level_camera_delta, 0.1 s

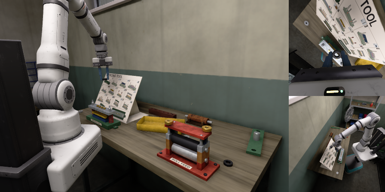R -248 153 1071, 1 100 0, 99 -1 16, 28. Base. Camera 402, -1 25 97, 100 5 0

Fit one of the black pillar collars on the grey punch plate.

R462538487499495501472 B500500500
